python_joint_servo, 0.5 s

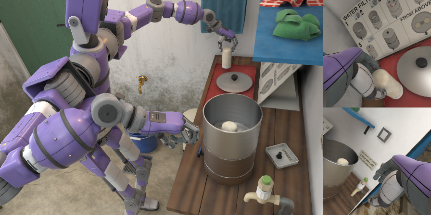R joints 126 94 -90 134 -102 56 -149, 414 -282 391, 30 9 -95, 91 26 31, 42, tips 15 18 124, 23 75 126, 6 75 125, -10 40 66. L joints 96 77 -102 57 111 -34 -19, 481 619 149, 1 1 -100, -99 -17 -1, 43, tips 15 -18 124, 25 -77 126, 6 -75 125, -10 -43 55. Torso joints 504. Base. Camera 538 -721 921, -26 70 -66, 96 25 -12
right.servo_j([2.192, 1.636, -1.569, 2.339, -1.782, 0.975, -2.605])
right.gripper.move(0.042)
right.move_thumb(0.015, 0.018, 0.124)
right.move_index(0.023, 0.075, 0.126)
right.move_middle(0.006, 0.075, 0.125)
right.move_ring(-0.010, 0.040, 0.066)
left.servo_j([1.668, 1.341, -1.781, 1.002, 1.946, -0.597, -0.325])
left.gripper.move(0.043)
left.move_thumb(0.015, -0.018, 0.124)
left.move_index(0.025, -0.077, 0.126)
left.move_middle(0.006, -0.075, 0.125)
left.move_ring(-0.010, -0.043, 0.055)
torso.move(0.504)
base.move(0.000, 0.000, 0.000)

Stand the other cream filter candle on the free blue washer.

right.servo_j([2.194, 1.637, -1.567, 2.339, -1.780, 0.976, -2.607])
left.servo_j([1.926, 1.496, -1.853, 1.554, 1.448, -0.702, 0.209])
left.gripper.move(0.029)
left.move_thumb(0.018, -0.045, 0.118)
left.move_index(0.023, -0.061, 0.123)
left.move_middle(0.006, -0.065, 0.122)
left.move_ring(-0.010, -0.043, 0.056)
